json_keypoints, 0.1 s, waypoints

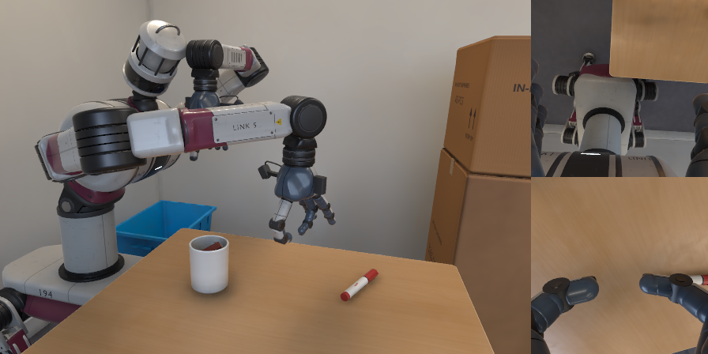R 741 -264 126, 0 0 -100, 40 92 0, 31, tips 0 -26 129, 23 102 129, 0 23 131, -23 102 129. L 459 -38 239, 0 0 -100, 0 -100 0, 126, tips 0 76 145, 23 -74 147, 0 -74 147, -23 -74 147. Camera 861 -934 428, -25 93 -26, 96 27 2
{"right": {"points": [741.7, -263.9, 245.9, 731.2, -287.2, 125.9, 751.7, -240.0, 125.9], "thumb": [0.0, -25.8, 128.9], "index": [23.0, 102.4, 129.4], "middle": [0.0, 23.4, 130.7], "ring": [-23.0, 102.5, 129.0]}, "left": {"points": [458.5, -38.4, 358.9, 458.9, -111.5, 238.9, 458.6, 34.6, 238.9], "thumb": [0.0, 75.7, 144.9], "index": [23.0, -74.1, 146.5], "middle": [0.0, -74.1, 146.5], "ring": [-23.0, -74.1, 146.5]}}

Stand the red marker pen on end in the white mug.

{"right": {"points": [783.4, -251.0, 233.2, 788.2, -276.1, 113.3, 779.1, -226.3, 113.2], "thumb": [0.0, -25.6, 129.1], "index": [23.0, 102.7, 129.1], "middle": [0.0, 23.3, 130.7], "ring": [-23.0, 102.2, 129.1]}, "left": {"points": [458.8, -38.4, 359.0, 459.0, -111.5, 239.1, 458.7, 34.6, 239.0]}}
